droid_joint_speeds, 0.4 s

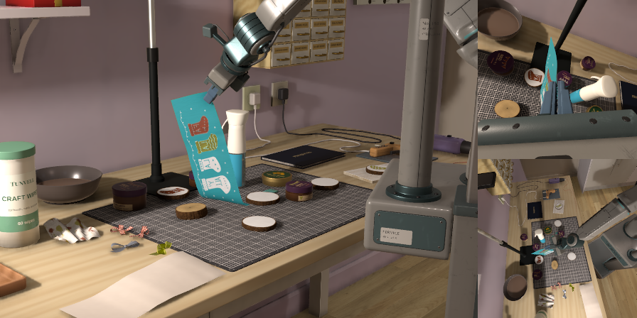R joints -70 35 11 100 90 -20 70, 260 647 263, 40 61 -69, 91 -19 37, 2. Torso joints 550. Camera -1199 56 516, 91 33 -25, 34 -94 1

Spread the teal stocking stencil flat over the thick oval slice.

[-0.23, 0.21, 0.05, 0.20, -0.75, -0.28, 0.98, 0.96, 0.000]
